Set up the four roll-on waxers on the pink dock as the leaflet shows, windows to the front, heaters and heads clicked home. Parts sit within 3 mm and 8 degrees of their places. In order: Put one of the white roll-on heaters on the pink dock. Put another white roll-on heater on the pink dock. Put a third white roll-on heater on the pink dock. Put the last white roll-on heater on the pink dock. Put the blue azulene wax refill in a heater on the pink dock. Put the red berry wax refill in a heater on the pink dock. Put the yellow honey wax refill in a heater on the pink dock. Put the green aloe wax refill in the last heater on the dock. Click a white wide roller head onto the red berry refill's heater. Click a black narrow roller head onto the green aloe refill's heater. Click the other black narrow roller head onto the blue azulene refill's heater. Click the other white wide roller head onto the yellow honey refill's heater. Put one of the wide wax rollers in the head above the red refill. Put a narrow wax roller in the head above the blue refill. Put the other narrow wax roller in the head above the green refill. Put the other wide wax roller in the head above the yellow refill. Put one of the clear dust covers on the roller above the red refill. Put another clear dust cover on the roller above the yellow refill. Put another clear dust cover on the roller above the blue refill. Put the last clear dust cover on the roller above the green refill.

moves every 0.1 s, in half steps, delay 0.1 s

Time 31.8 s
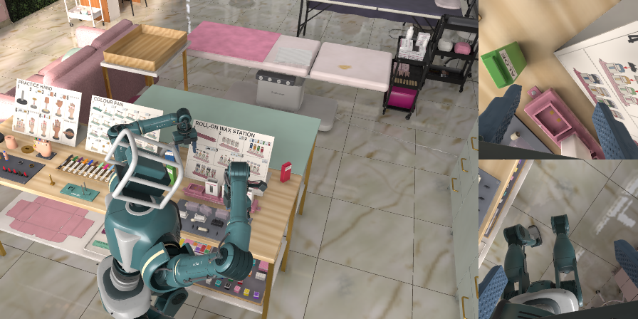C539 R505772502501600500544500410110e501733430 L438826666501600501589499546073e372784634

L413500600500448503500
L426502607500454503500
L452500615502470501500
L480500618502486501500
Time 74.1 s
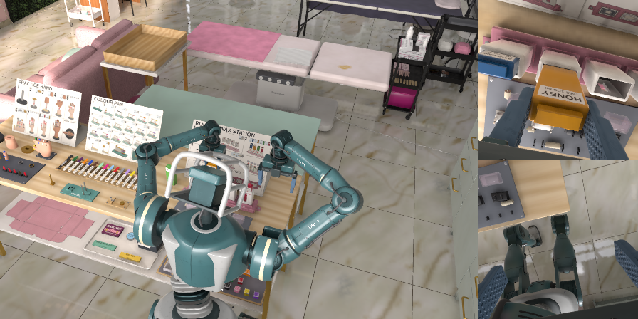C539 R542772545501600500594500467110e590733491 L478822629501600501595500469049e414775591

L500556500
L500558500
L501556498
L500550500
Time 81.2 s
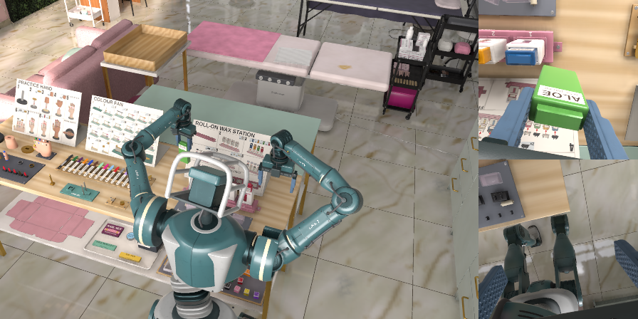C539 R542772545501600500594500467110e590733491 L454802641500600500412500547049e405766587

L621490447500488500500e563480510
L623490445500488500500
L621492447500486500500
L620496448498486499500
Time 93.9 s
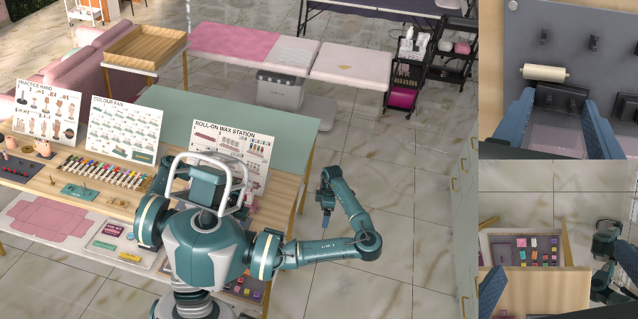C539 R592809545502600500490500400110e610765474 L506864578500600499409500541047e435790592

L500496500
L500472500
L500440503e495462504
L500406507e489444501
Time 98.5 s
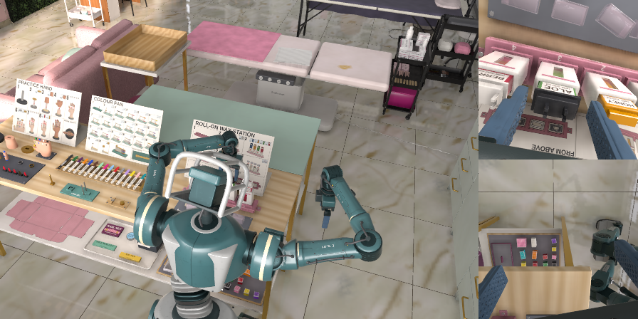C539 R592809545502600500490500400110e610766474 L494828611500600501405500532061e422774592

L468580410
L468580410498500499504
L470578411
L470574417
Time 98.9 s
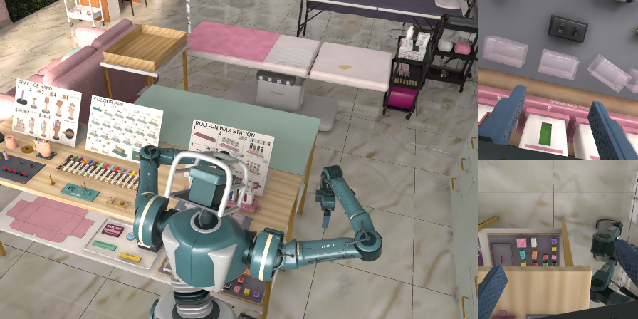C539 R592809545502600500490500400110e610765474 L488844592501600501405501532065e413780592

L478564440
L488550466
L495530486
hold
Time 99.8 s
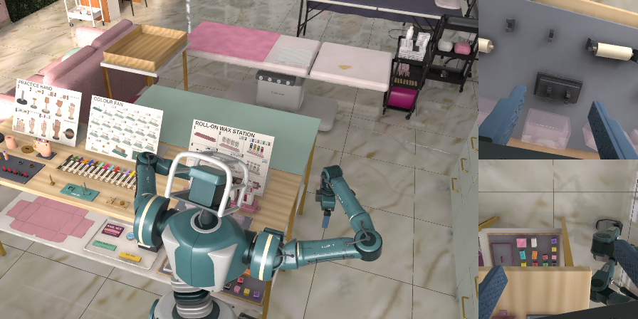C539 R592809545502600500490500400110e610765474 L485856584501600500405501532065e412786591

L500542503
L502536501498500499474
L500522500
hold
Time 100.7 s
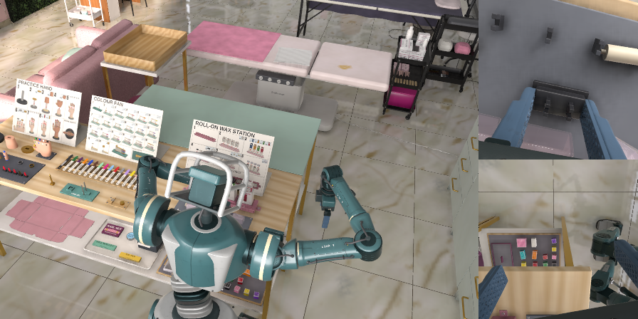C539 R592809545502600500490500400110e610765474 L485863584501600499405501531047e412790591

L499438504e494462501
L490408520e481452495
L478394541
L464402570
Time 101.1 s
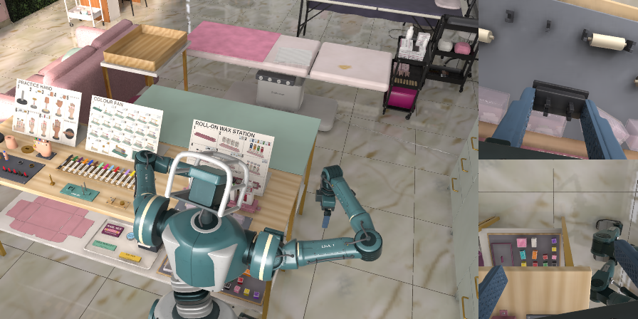C539 R592809545502600500490500400110e610765474 L483846589501600499405501532047e408781591

L454420593
L447436605
L444442609502498501500
L443444610
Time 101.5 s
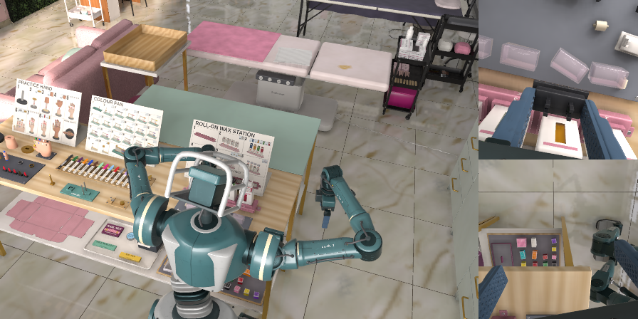C539 R592809545502600500490500400110e610765474 L472831609501600499405501531047e400776588

L445448611
L445454611
L448468604
L465504569
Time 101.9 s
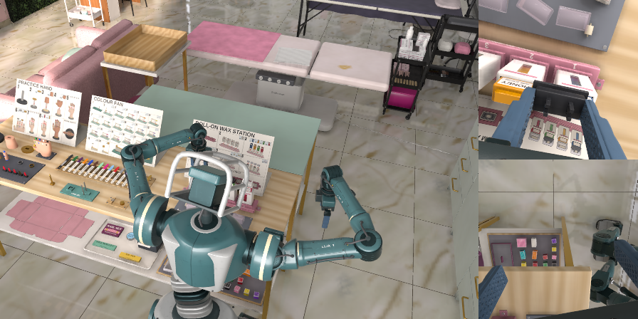C539 R592809545502600500490500400110e610765474 L459821634501600499405502531047e400773587

L484536533
L496538509
L499516502
hold
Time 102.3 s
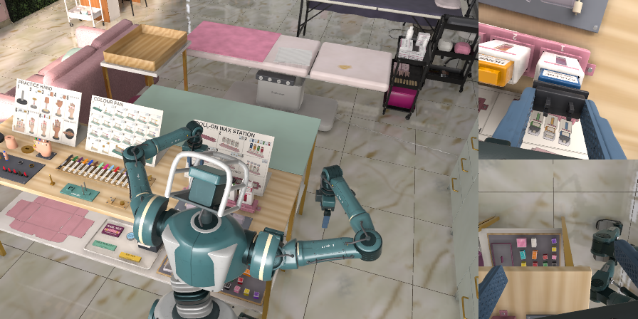C539 R592809545502600500490500400110e610765474 L457827636501600500405501531047e401776588

hold
L503506500
L501512498502502501500
L501516498
L500516500
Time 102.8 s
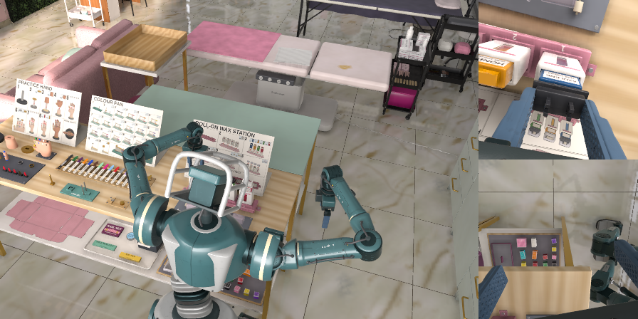C539 R592809545502600500490500400110e610765474 L458829636500600500405500532047e401776588

L500518500
L500522500
L500528500
L498534499
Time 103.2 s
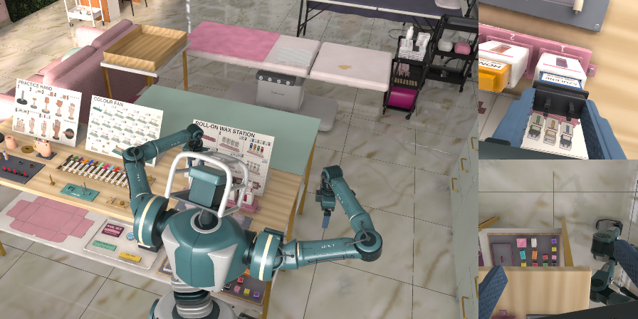C539 R592809544502600500490500400110e610765474 L458830636500600501405500532047e400777588

L498530499
L498524499
L500514500
L500504500
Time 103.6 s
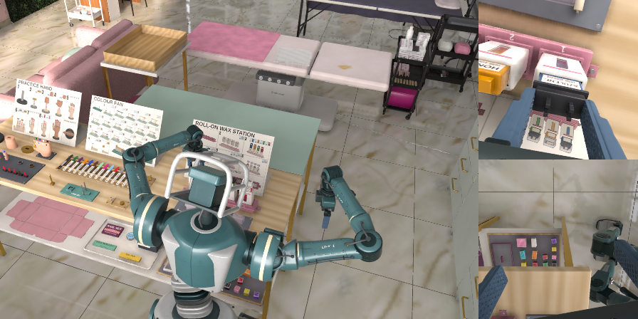C539 R592809544502600500490500400110e610765474 L458831636501600501405500532047e400778588

L500502500
hold
hold
hold
L500502500500500500510
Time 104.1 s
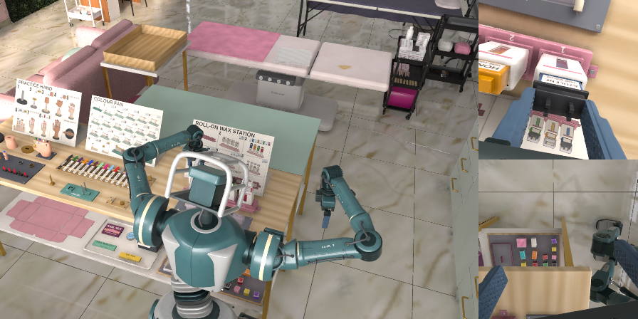C539 R592809544502600500490500400110e610765474 L458831636500600500405500532047e400778588

hold
hold
hold
L500496500
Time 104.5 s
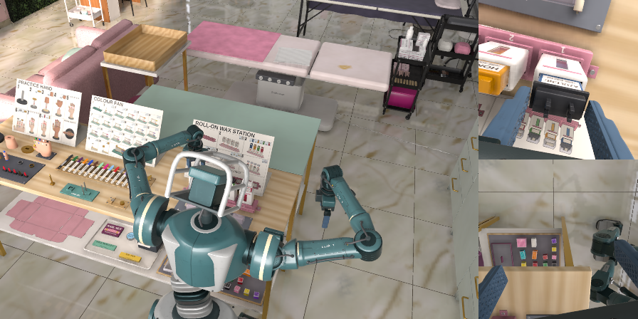C539 R592809545502600500490500400110e610765474 L458831636500600500405500532057e400778588

L500474500e503482500
L499454494
L489468469500502500500
L476504439499504502504
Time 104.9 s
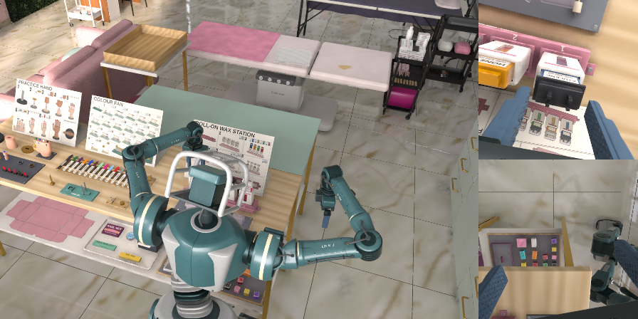C539 R592809545502600500490500400110e610765474 L457825633500600500405500532057e398774587

L466540419500504500500
L465564410498504499504
L463576406498504499500
L465578405497506500500
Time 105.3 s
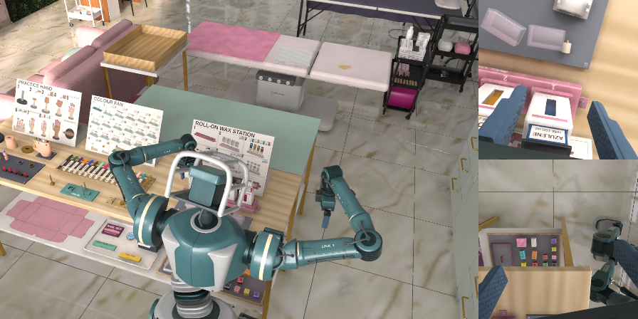C539 R592809545502600500490500400110e610765474 L450837615500600501406500535063e384780580

L465574408499506502500
L469570416500504500500e454522465
L477562437498504499500e471514475
L487548465498502499503
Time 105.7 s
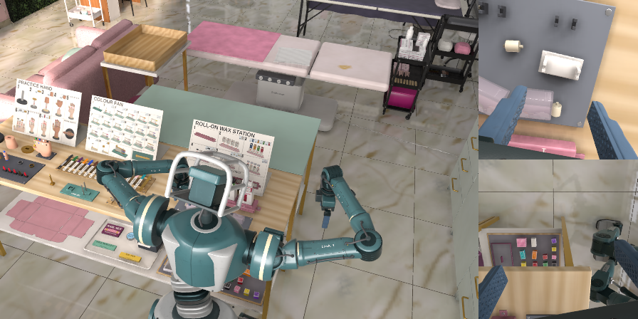C539 R592809544502600500490500400110e610766474 L444851598500600501408500538063e375784573

L494526485
L498510496
hold
L500500500
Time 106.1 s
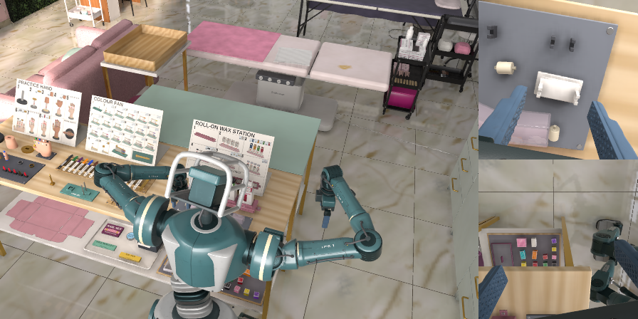C539 R592809545502600500490500400110e610766474 L443855596501600500408500538063e374785572

hold
hold
hold
L502518501499500502500
L500538503
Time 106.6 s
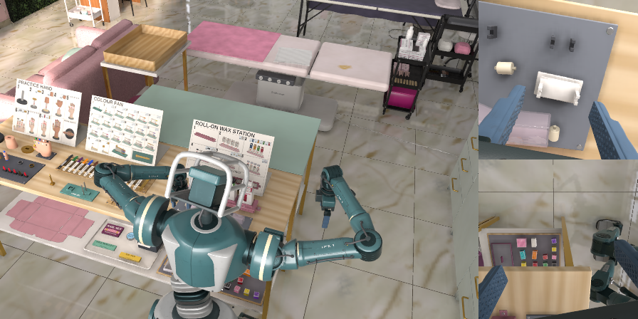C539 R592809544502600500490500400110e610766474 L443857596500600499408500539066e374786573

L500544503
L500536503500500500472
L500522500
hold
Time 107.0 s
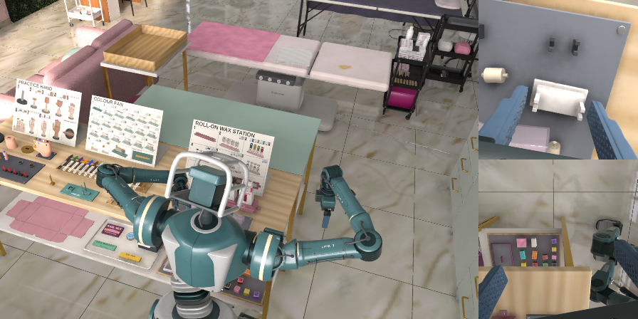C539 R592809545502600500490500400110e610766474 L443864597500600499408500539053e376788574

hold
hold
hold
L500496500
L500474500
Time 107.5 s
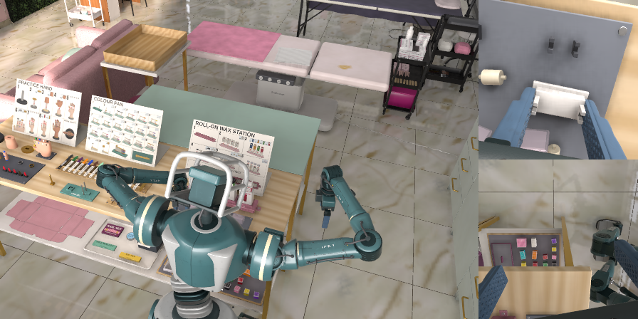C539 R592809545502600500490500400110e610766474 L443864597500600499408500538047e376788574

L502444501
L506412505
L515392514500498500500
L531392532e527460521
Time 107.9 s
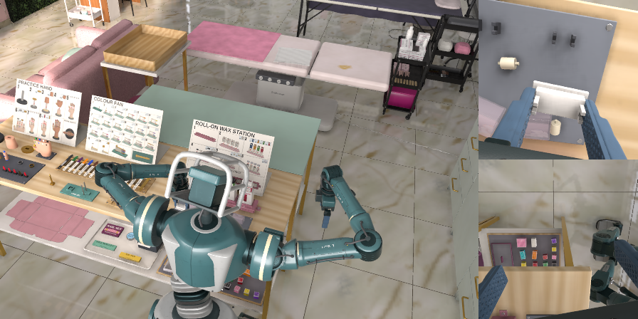C539 R592809545502600500490500400110e610766474 L445847598500600500408500538047e375784573

L551402549499496502500e554456539
L570422564499496502500
L581440572502494501500
L584448577503494500500
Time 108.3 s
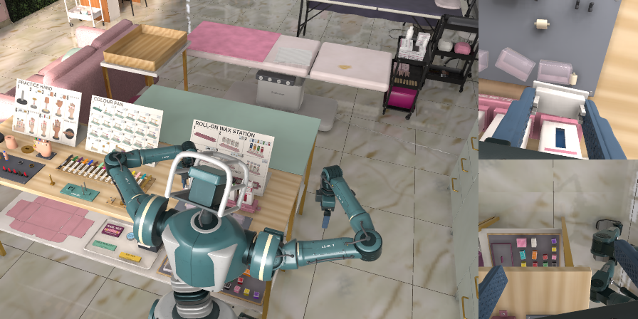C539 R592809545502600500490500400110e610765474 L460828612499600499406500534047e389776583

L583452579
L583464579500496500500
L578480572500494500500
L552512547503496500500
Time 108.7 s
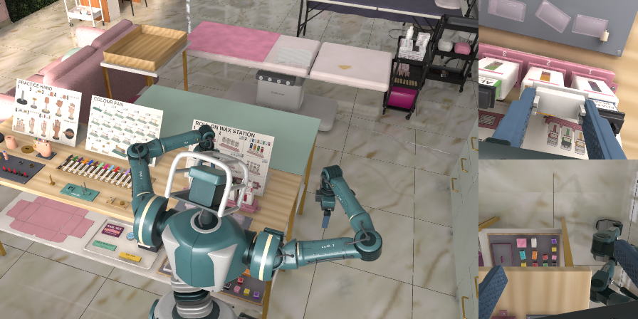C539 R592809545502600500490500400110e610765474 L475822626499600498405500532047e411772590

L521536521
L502534507
hold
hold
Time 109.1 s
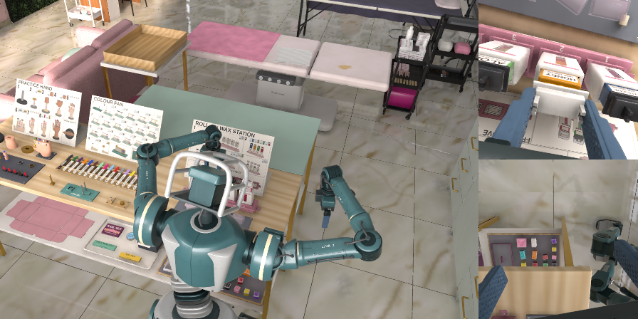C539 R592809545502600500490500400110e610765474 L478827629500600500405500531047e414775591

L500502500
hold
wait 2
L500502500
hold
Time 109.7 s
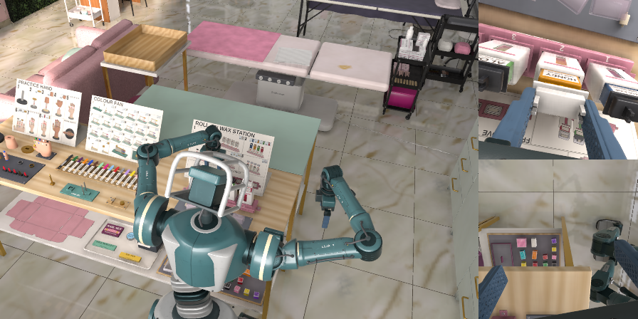C539 R592809545502600500490500400110e610765474 L478827629500600500405500531047e414775591

hold
hold
L498504499
L500510497
L500514497498500499500
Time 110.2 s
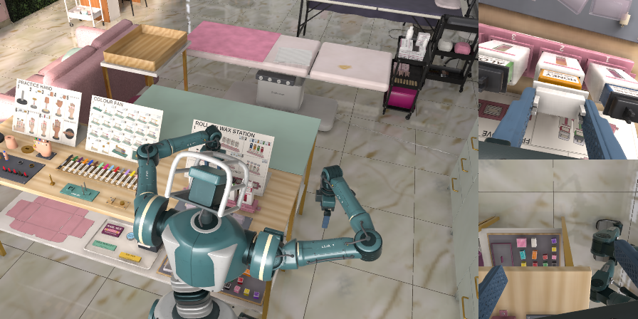C539 R592809545502600500490500400110e610765474 L478828629500600500405500531047e414775591

L500516500
L500516500
L500522500
L500528500
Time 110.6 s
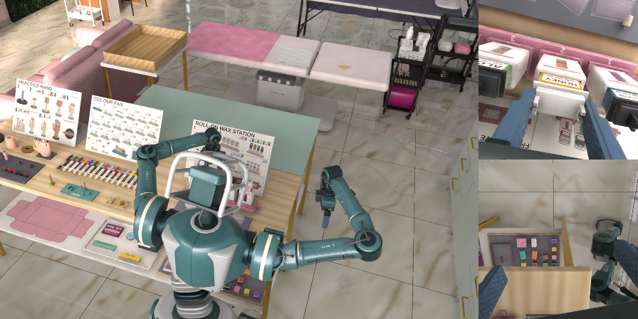C539 R592809544502600500490500400110e610765474 L478830629500600500405501531047e414777591

L500534500
L500530500
L498524499e502502501
L500514500
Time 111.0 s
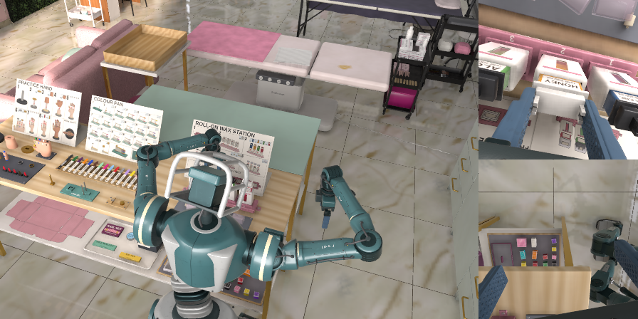C539 R592809544502600500490500400110e610765474 L478831629500600500405500531047e414777591

L500504500
L500502500
hold
hold
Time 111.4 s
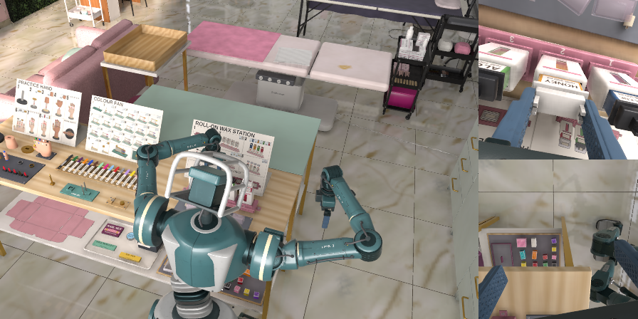C539 R592809545502600500490500400110e610766474 L478831629500600499405500531047e414776591

L500502500500500500510
hold
hold
hold
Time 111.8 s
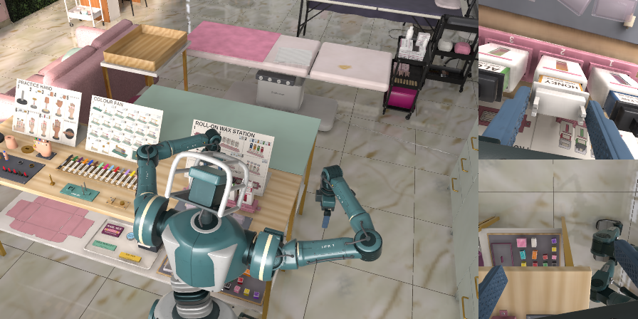C539 R592809545502600500490500400110e610766474 L478831629500600499405500531057e414776591

L499484502
L499458502
L507446488500510500497
L518452463500526500500
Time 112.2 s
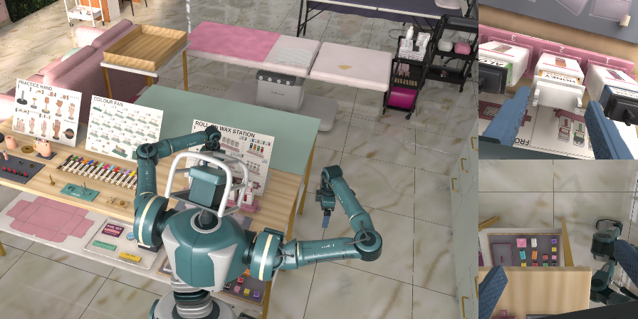C539 R592809545502600500490500400110e610766474 L479823627500600499407501536054e414773591

L530484438500546500493
L540526418500562500500
L546556407500570500494
L548564401498572499500
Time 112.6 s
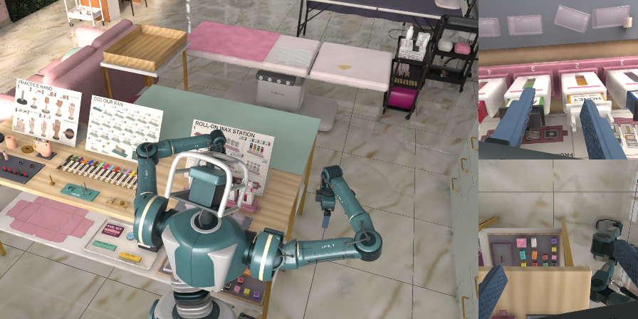C539 R592809545502600500490500400110e610766474 L486827613500600500427500568041e415774591

L548564401498572499495
L548564398498574499500
L547564400500574500494
L548562401500572500500e556522503
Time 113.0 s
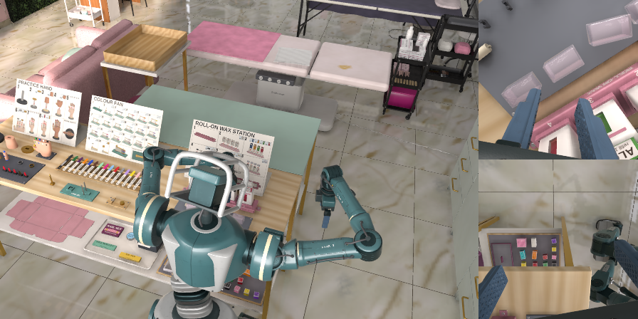C539 R592809545502600500490500400110e610766474 L497841592500600500473500596030e422781593

L547562402498572499494
L546560404498570499500
L538556421498558499500
L525550448500538500500
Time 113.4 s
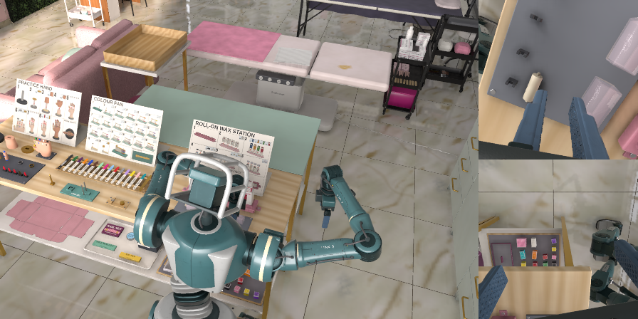C539 R592809545502600500490500400110e610766474 L507855571500600500525500597024e436786592

L511536476500520500500
L504518491
hold
hold
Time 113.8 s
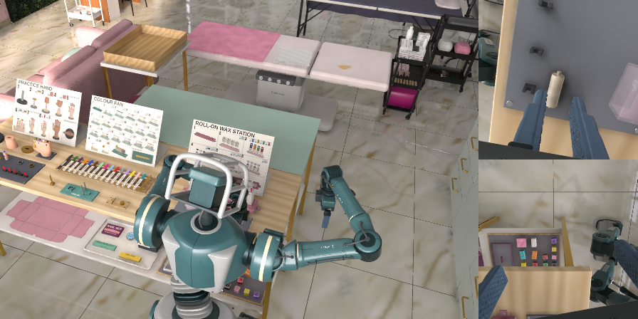C539 R592809545502600500490500400110e610766474 L508858569500600500530500595024e439789592

hold
hold
L499498502
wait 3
L499510494500502500494
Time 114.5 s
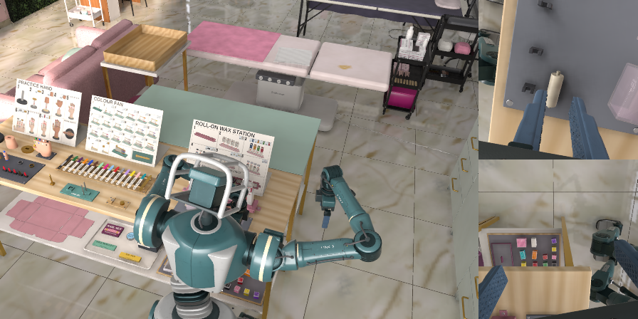C539 R592809545502600500490500400110e610766474 L508858569500600500530500595023e438789592

L497522490
L499528492
L500528497501500498494
L500518500
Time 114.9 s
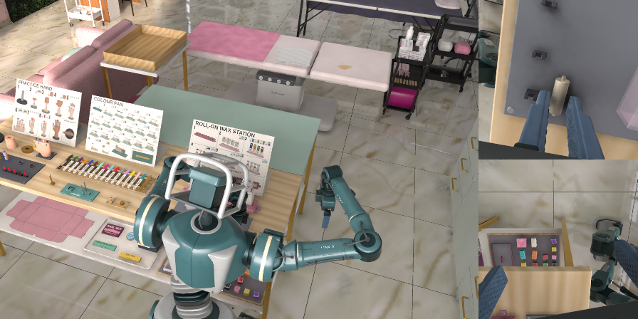C539 R592809545502600500490500400110e610766474 L508863568500600500531500595013e439792592

L500504500500500500500
L500480500499500502497
L500450503
L505414514501500498500
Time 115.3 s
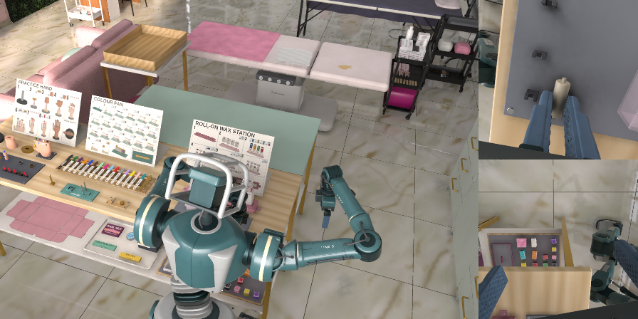C539 R592809545502600500490500400110e610766474 L508859568500600500531500595013e438789592

L507396528500500497500
L513396553498500496500
L520408573498500493500
L523422591496500492500
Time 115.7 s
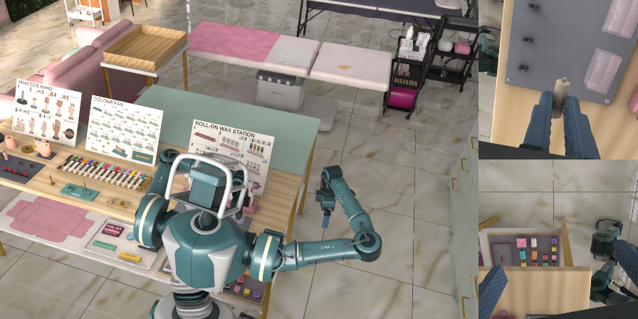C539 R592809545502600500490500400110e610766474 L510838578504600499531500595013e435780592

L526434601496500489500
L530440606496500489500
L530442606497500490500
L527444603497500490500
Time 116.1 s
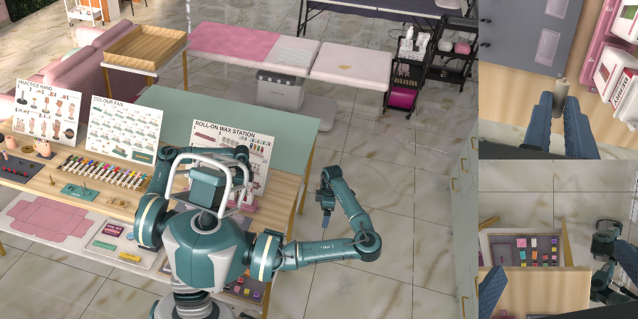C539 R592809545502600500490500400110e610766474 L516823603512599495531501595013e436777592

L526452598499500489500
L518486569
L511520539501500496500
L505526514
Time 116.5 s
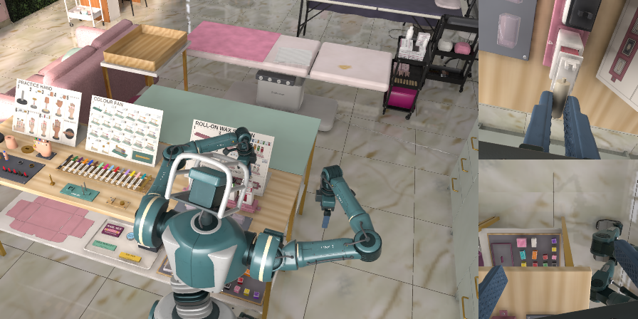C539 R592809545502600500490500400110e610766474 L519820615516599494531500595013e441777591

hold
hold
hold
L507500498497500490500
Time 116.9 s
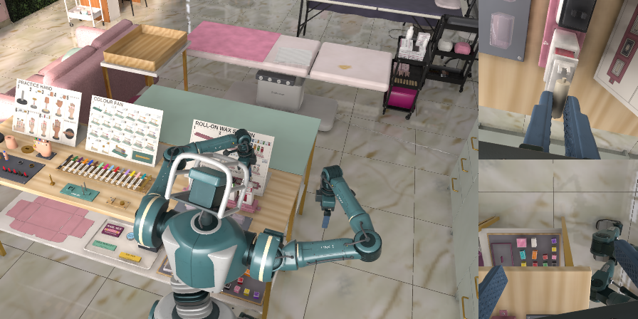C539 R592809545502600500490500400110e610766474 L519822615517598495531500595013e441777591

L512500494493502480500
L508502496
L504500498498500493500
hold
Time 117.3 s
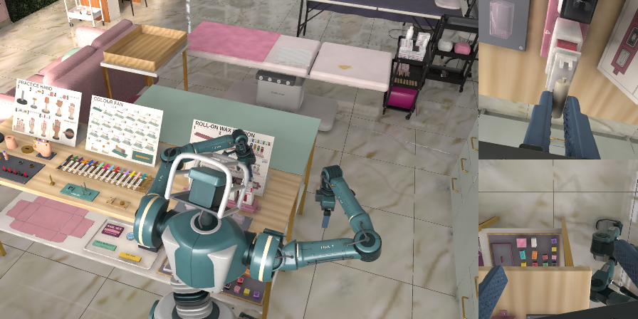C539 R592809545502600500490500400110e610766474 L521822615526596492532500595013e438780592

hold
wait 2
L500502500
L501502498
hold
